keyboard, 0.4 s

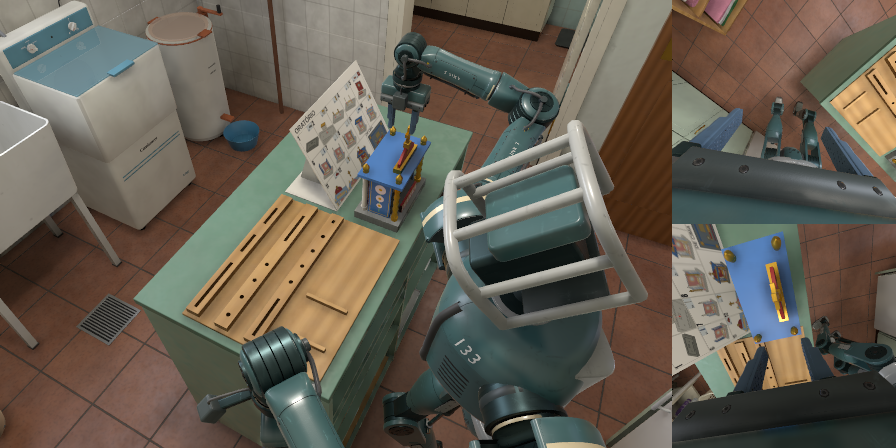R 164 763 1015, 0 100 1, 89 0 -46, 47. L -73 708 242, 0 100 0, -6 0 100, 110. Base. Camera 1108, -1 75 66, 100 1 0

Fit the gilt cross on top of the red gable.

R> a39 s75 z20
